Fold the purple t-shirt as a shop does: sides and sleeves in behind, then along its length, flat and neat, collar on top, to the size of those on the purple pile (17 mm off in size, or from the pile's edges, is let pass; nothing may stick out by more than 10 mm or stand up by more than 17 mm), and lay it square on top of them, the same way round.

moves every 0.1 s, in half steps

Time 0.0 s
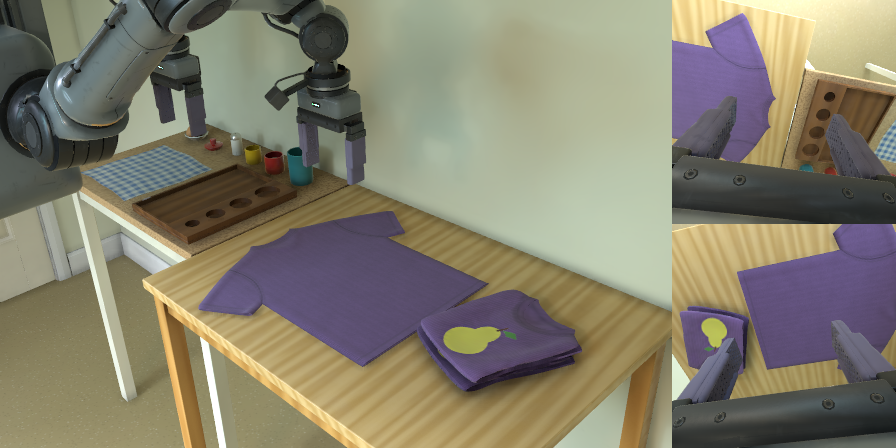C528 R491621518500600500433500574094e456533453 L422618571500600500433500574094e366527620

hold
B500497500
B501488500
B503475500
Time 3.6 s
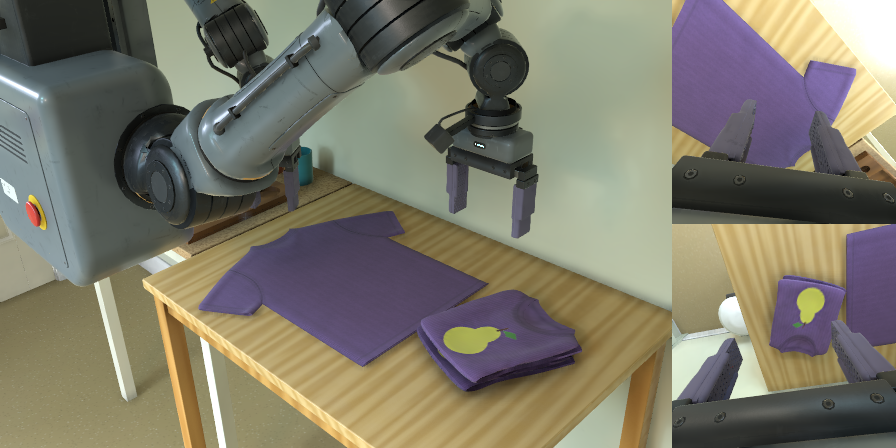C528 R543621472500600500433500574094e509533407 L464642530500600500403500524057e423540585

L472552510500466500493
L470552510500464500500
L470552510500464500493
L468554510500464500500
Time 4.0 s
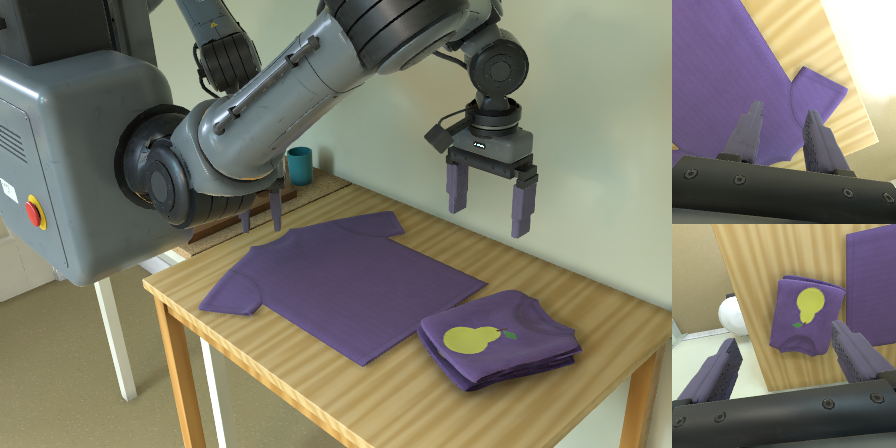C528 R543621472500600500433500574094e509533407 L457654533500600500400500497043e425548590

L466554510500464500493e506530514
L464552510500464500500
L464550508500466500496
L462550506500468500500
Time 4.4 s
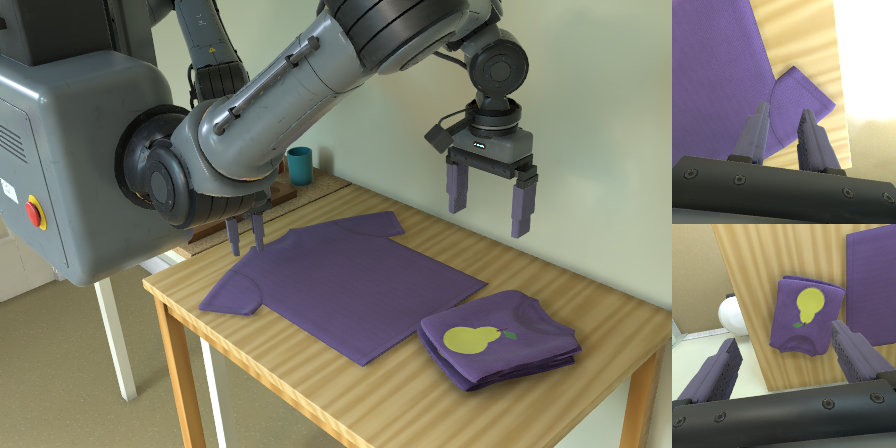C528 R543621472500600500433500574094e509533407 L449665535500600500405500470032e427556593

L462548506500468500500
L460546504500470500500
L462544504500472500500
L464542504500474500500
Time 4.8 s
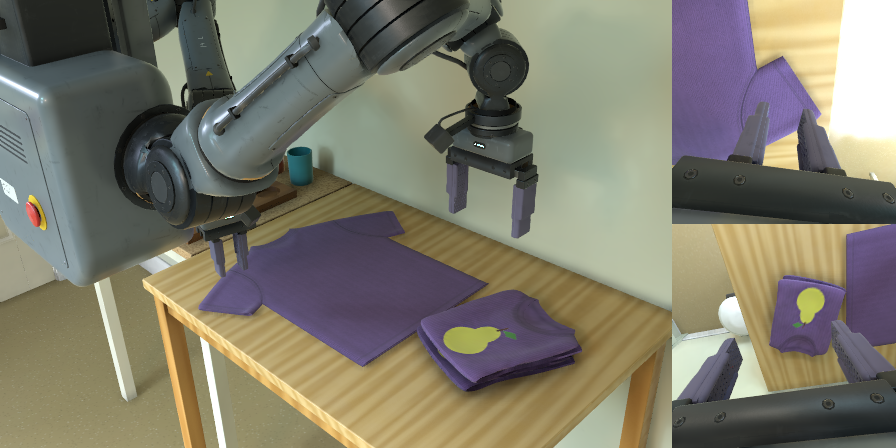C528 R543621472500600500433500574094e509533407 L441675536500600500414500449032e428565596

L468538502502476500500
L470534502502480500500
L472530502500482500500
L476526502500482500500
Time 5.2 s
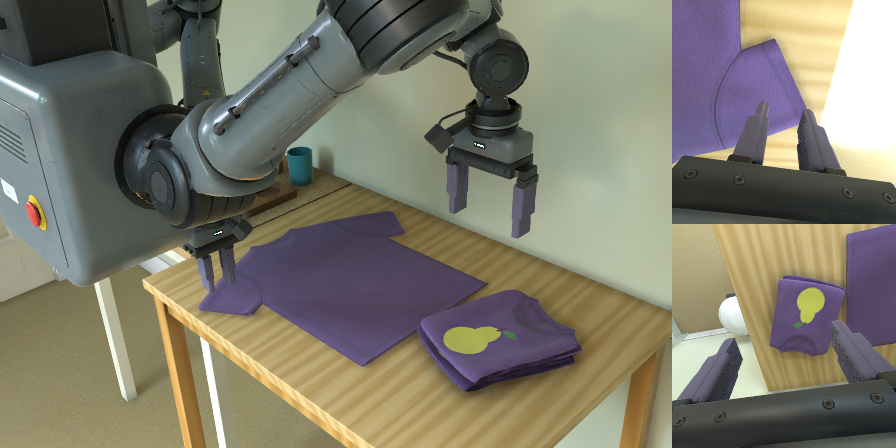C528 R543621472500600500433500574094e509533407 L434683536500600500423500436032e429572597

L480522502500486500500
L490512500
L496504500500498500500
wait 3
R500500498
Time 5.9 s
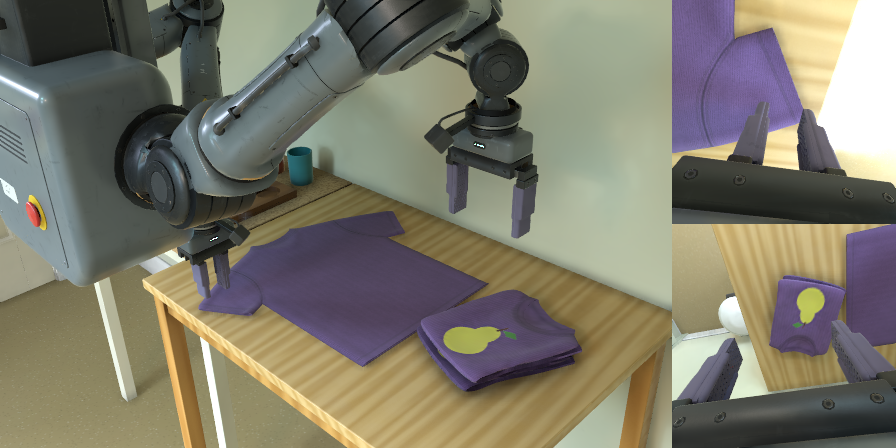C528 R543621472500600500433500574094e509533407 L432685536500600500426500432032e429575598

R502502494
R504504490502502500500
R504508484504502500500
R504512478504502500500
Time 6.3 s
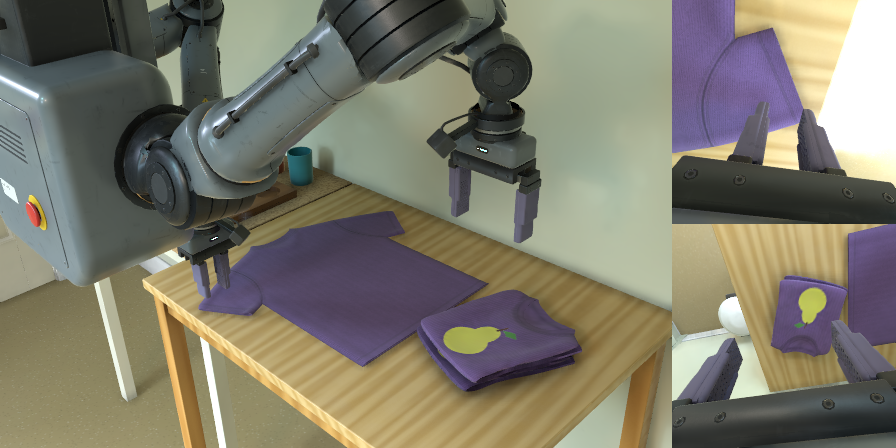C528 R544622470500600502433499575094e508535404 L432685536500600500426500433032e429575598

R504514474506504502500e492518470
R502518474508502502500e492522466
R500524472508502502500e494530460
R498530472508502502500
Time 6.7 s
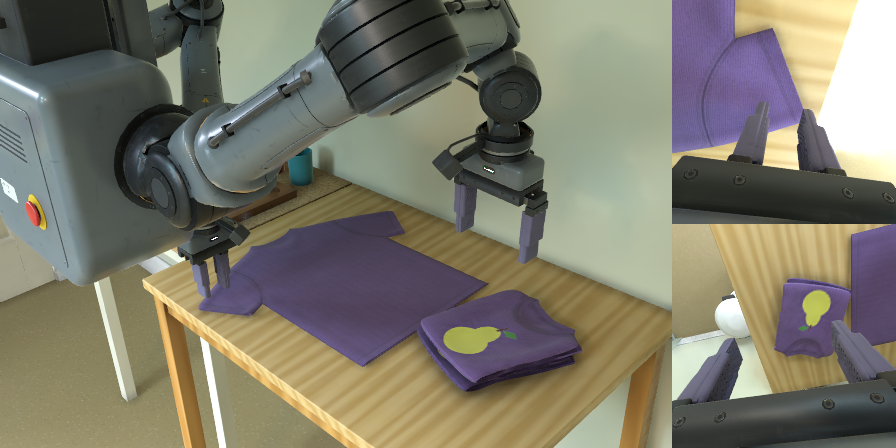C528 R544626464498600507435494576094e507540396 L432685536500600500426500433032e429575598

R496536474510500504500
R492542480510498506500
R486548486512496506500e498556462
R480552496512494506500e502566462
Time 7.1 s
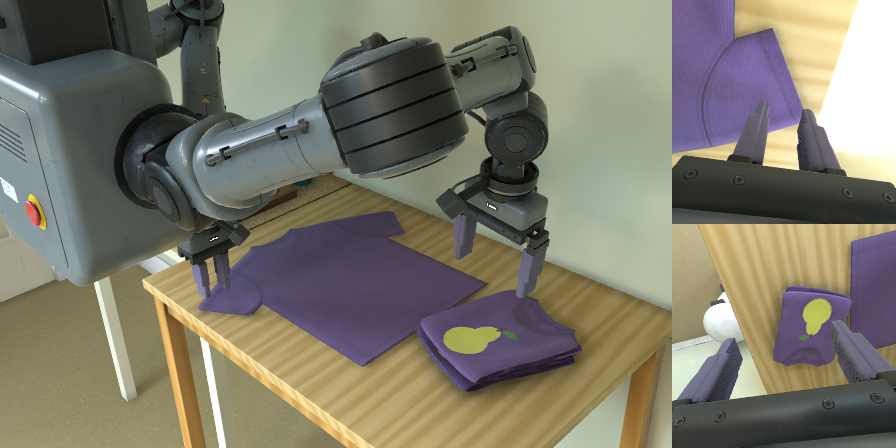C528 R543635459494599515434485574094e506551387 L433685536500600500426500433032e429575598

R472556506512492506500e506572468
R468560516514488506500e510574478
R462560528514484508500e516576486
R456558540514480506500e520580494
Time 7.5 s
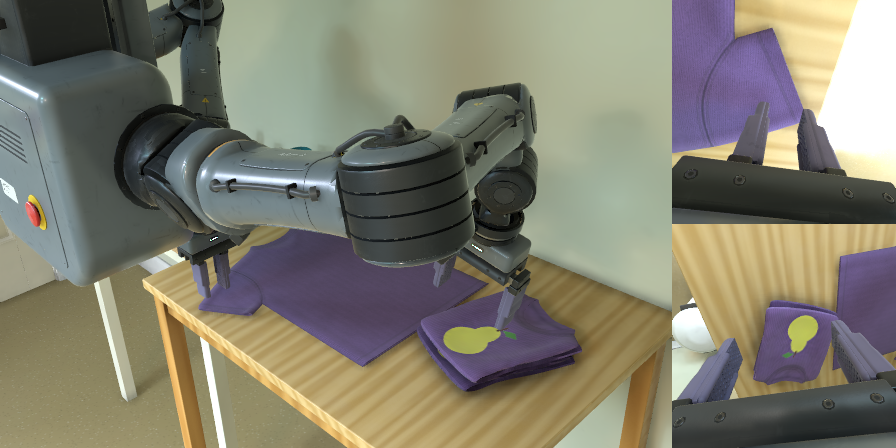C528 R536648463487596524429474566094e509567382 L432685536500600500426500433032e429575598

R452556550514476506500e526580506
R445552557514472504500e528572516
R441546563512468502500e536568528
R439540565512464502500
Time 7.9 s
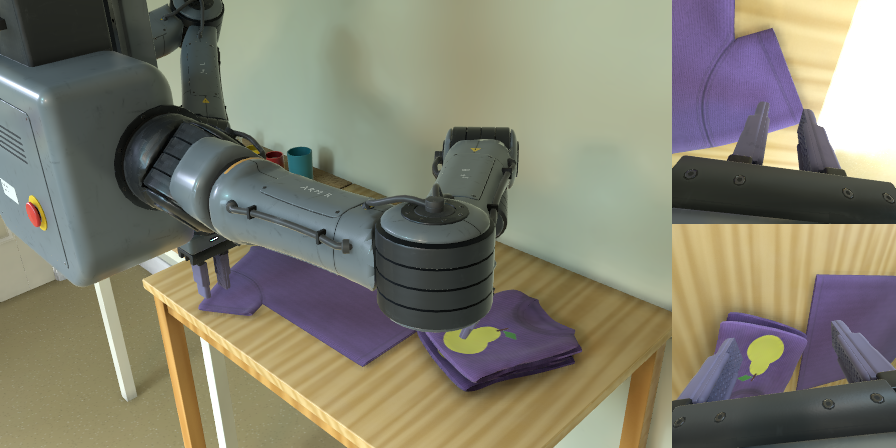C528 R524659475478593530418466546094e515584385 L432685536500600500426500433032e429575598

R437534567512462500500e540554544 Le498500500
R435532565508460496500e541548552
R437524561508458492500e543534560
R439520551506456492500e541522564
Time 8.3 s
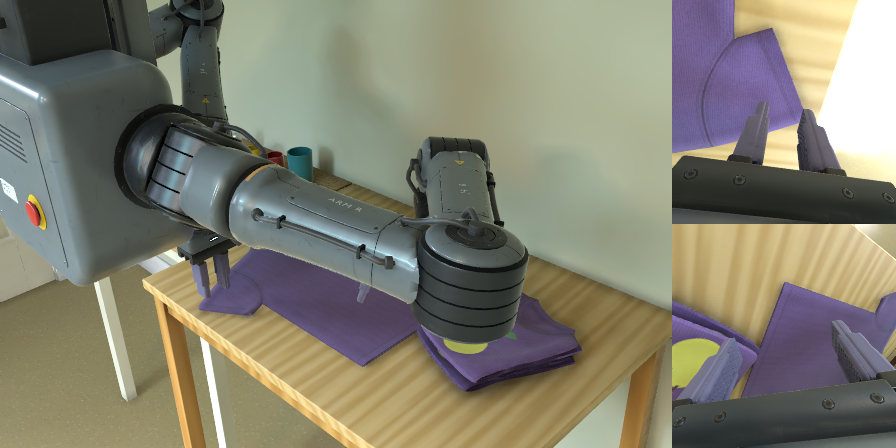C528 R510666489471591529408466516094e524594397 L432685536500600500426500433032e429575598

R446516543504456490500e539512566
R452516536502458488500e537500568
R458516526500458484500e533494566
R466512518500458484500e529486568
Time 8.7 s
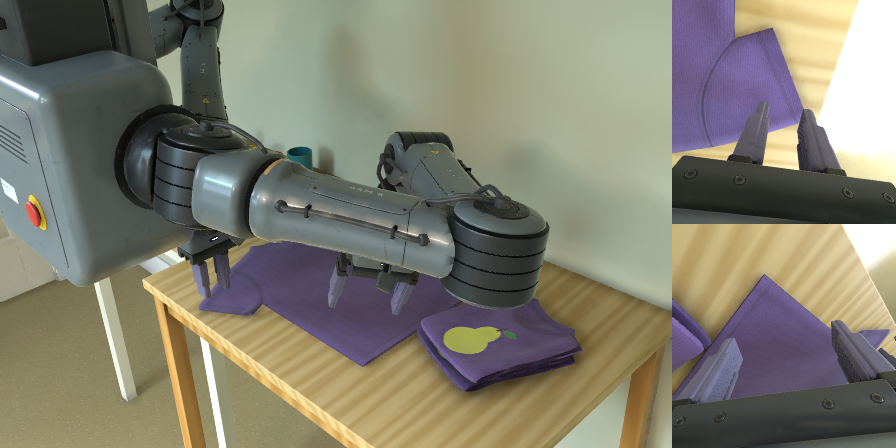C528 R499670497472594521405475484094e533595412 L432685536500600500426500433032e429575598

R474512510498460484500e525476564
R482510504496464482500e521472560
R490510498496466480500e517464556
R498508494494468480500e515462556
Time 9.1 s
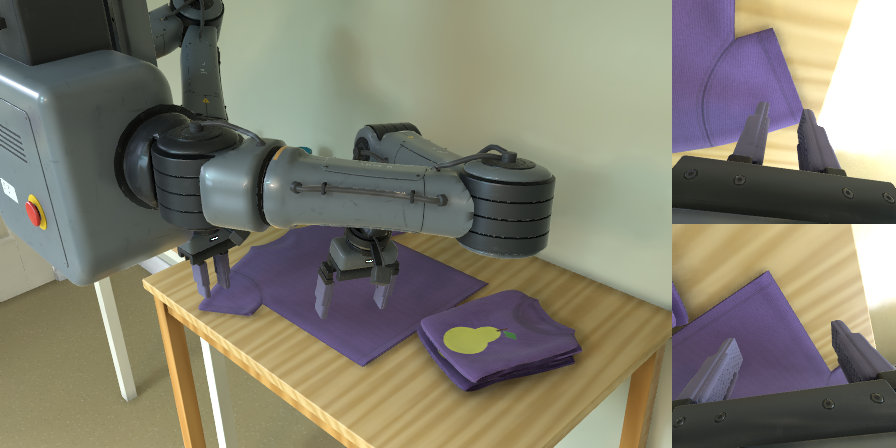C528 R495672498480597512410487458094e537589425 L432685536500600500426500433032e429575598

R504506490494472482500e507462550
R508504490494474484500e506464542
R512504488494478484500e504468536
R512502488494482486500e502474530
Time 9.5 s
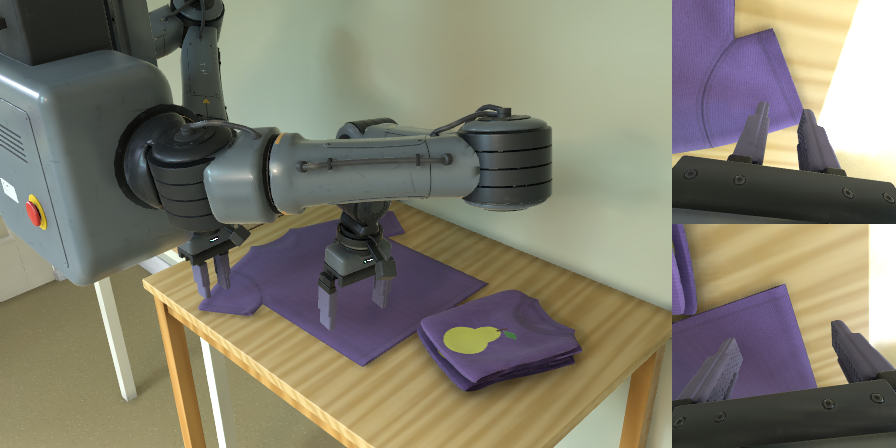C528 R496674496492600504419496441094e539581435 L432685536500600500426500433032e429576598

R514500490494484488500e502474524
R514502490494488490500e500476524
R508500492496490492500e500480518
R506498496
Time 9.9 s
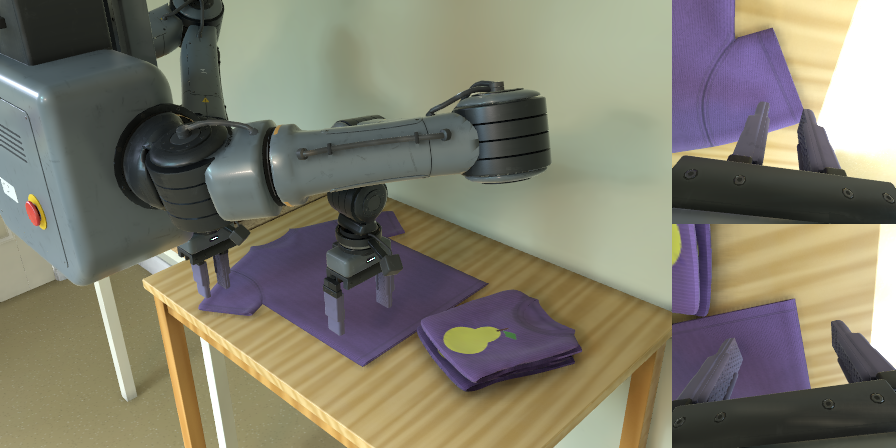C528 R499674494499600500426500433094e539576439 L433685536500600500426500433032e429575598

R502500498498498498500
hold
R500500502500500500500
hold
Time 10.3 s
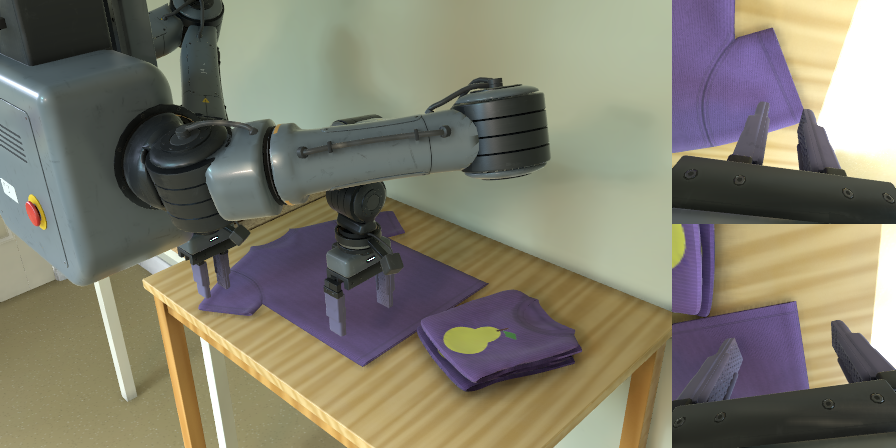C528 R499674494500600500426500433094e539576440 L432685536500600500426500433032e429575598

hold
R500508500500500500491 L500502502
R500516500500500500477 L500506502
R500522500 L500508502
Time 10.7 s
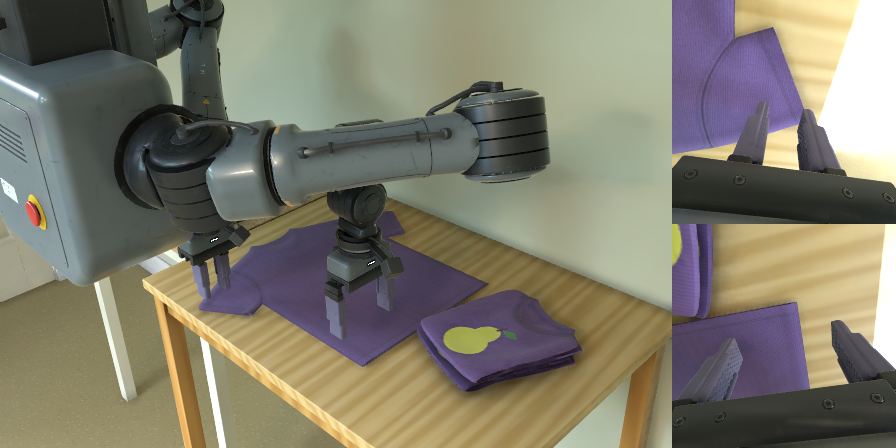C528 R499676494500600500426500433094e539577440 L432686536500600500426500433032e429576598

R500526500500500500460 L500510502
R500530500500500500460 L498512502e502502500
R502534502502500500460 L498512502
R502534502502500500464 L500512502
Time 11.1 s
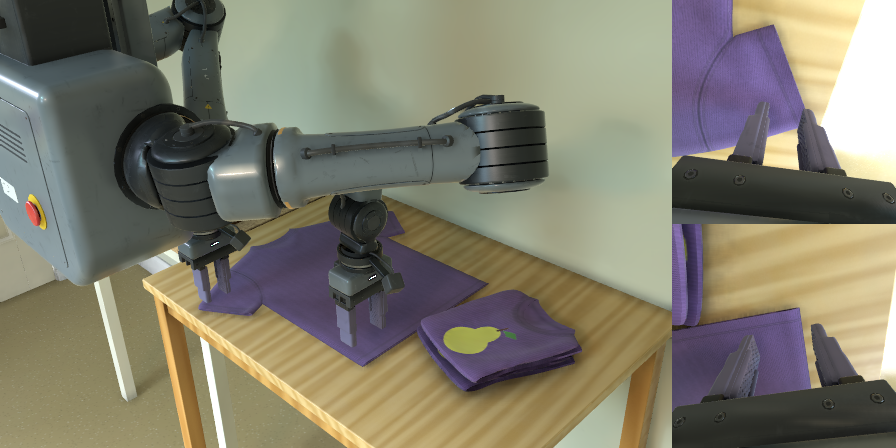C528 R500683494500600500426500433048e540581442 L432688537500600500426500433032e430577598

R500534500500500500474 L500514502
R500532500 L500512504
R500528500 L500510504
R500524500 L500508502
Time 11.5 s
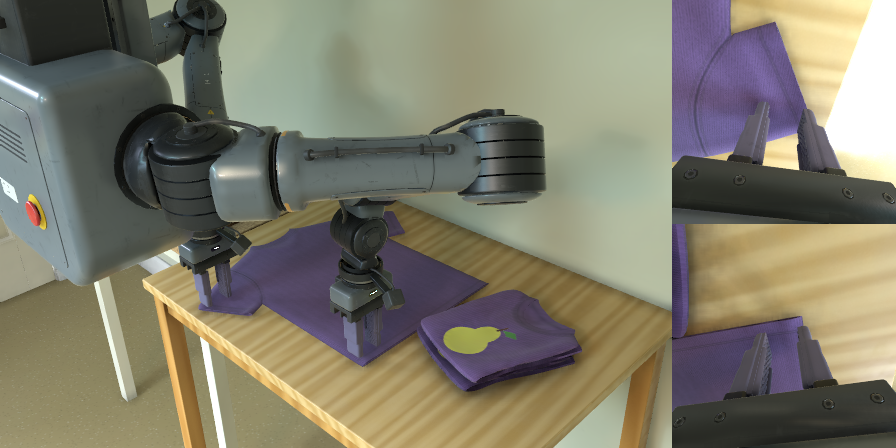C528 R500690494500600500426500432029e540586443 L432691537500600500426500433032e429579598

R500518500e500506506 L500506502
R502510500e500500504
L500502500
hold
hold
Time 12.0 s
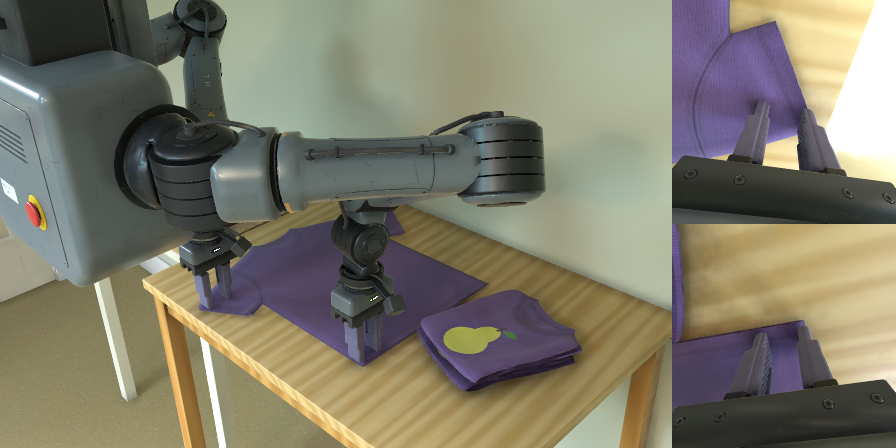C528 R500692494500600500426500433029e540586444 L432692538500600500426500433032e429580598

hold
R500502500 L500502500
R500504500 L500504500
R498504500 L500504500
R498504500 L500504500
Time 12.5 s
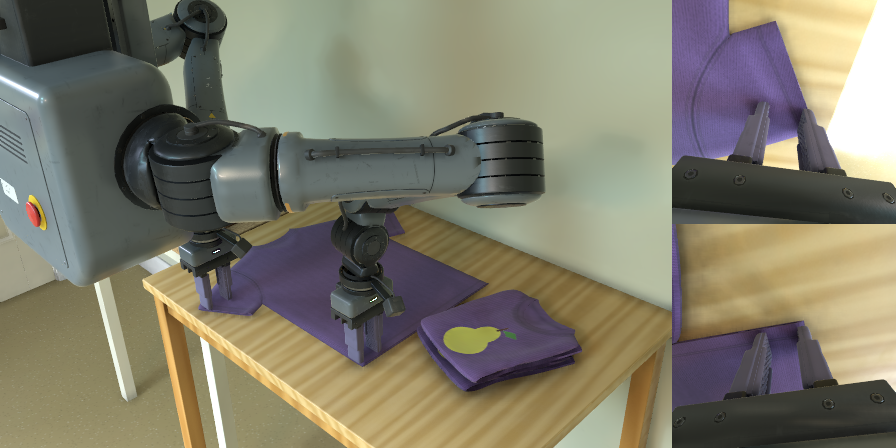C528 R500692494500600500426500433029e540587444 L432692538500600500426500433032e429581598

R500506500 L500504500
R500506500 L500506500
R500504500
R500504500 L500504500
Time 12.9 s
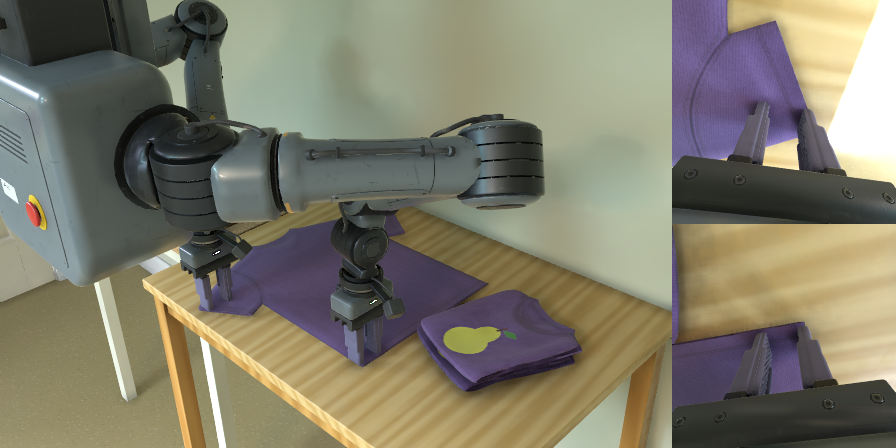C528 R500693494500600500426500432029e540588444 L432693538500600500426500433032e429581598

R500506500
L500504500
hold
hold
R500504500
hold
hold
R500504500500500500494 L500504500500500500493
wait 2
